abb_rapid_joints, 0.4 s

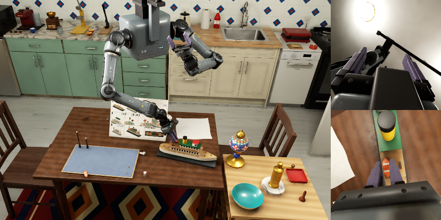R joints 37 32 -77 86 -29 -34 -115, 482 -64 126, 37 33 -87, 66 -75 0, 22. L joints 51 30 -71 116 44 37 -139, 384 -10 795, -12 -45 88, 78 50 37, 94. Torso joints 618. Base. Camera 1710 -924 1379, -70 44 -56, 53 85 1
T_ROB_R: MoveAbsJ [37.3,32.1,-76.6,86.3,-28.5,-33.6,-114.7], vmax, fine, tool0;
T_ROB_R: g_MoveTo 22.0;
T_ROB_L: MoveAbsJ [51.0,30.1,-71.4,116.4,44.0,36.6,-139.0], vmax, fine, tool0;
T_ROB_L: g_MoveTo 94.0;
Set_torso [618.1];
Set_base [0.0,0.0,0.0];

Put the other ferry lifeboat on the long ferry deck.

T_ROB_R: MoveAbsJ [39.0,34.4,-74.1,92.9,-35.0,-36.6,-109.6], vmax, fine, tool0;
Set_base [0.0,0.2,0.0];
